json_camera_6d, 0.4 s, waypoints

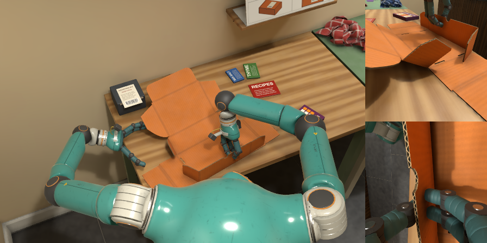R 186 122 1596, 18 82 55, -48 -41 77, 0, tips 0 -9 145, 12 5 145, -12 6 145. L -140 86 1622, 96 16 21, 1 77 -63, 126, tips 0 91 135, 12 -90 136, -12 -90 136. Base. Camera 1364, -2 -64 -77
{"right": {"position": [0.186, 0.122, 1.596], "rotation": [-0.858, 0.401, -0.322, -0.483, -0.414, 0.772], "gripper": 0.000, "thumb": [0.000, -0.009, 0.145], "index": [0.012, 0.005, 0.145], "middle": [-0.012, 0.006, 0.145]}, "left": {"position": [-0.140, 0.086, 1.622], "rotation": [0.265, -0.614, -0.744, 0.014, 0.774, -0.633], "gripper": 0.126, "thumb": [0.000, 0.091, 0.135], "index": [0.012, -0.090, 0.136], "middle": [-0.012, -0.090, 0.136]}, "base": [0.000, 0.000, 0.000]}

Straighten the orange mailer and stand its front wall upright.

{"right": {"position": [0.161, 0.128, 1.592], "rotation": [-0.957, 0.230, -0.177, -0.270, -0.485, 0.832], "gripper": 0.000, "thumb": [0.000, 0.013, 0.132], "index": [0.012, -0.011, 0.137], "middle": [-0.012, -0.008, 0.139]}, "left": {"position": [-0.117, 0.067, 1.634], "rotation": [0.289, -0.750, -0.596, 0.095, 0.642, -0.761], "gripper": 0.126, "thumb": [0.000, 0.091, 0.135], "index": [0.012, -0.090, 0.137], "middle": [-0.012, -0.089, 0.136]}, "base": [0.000, 0.000, 0.000]}
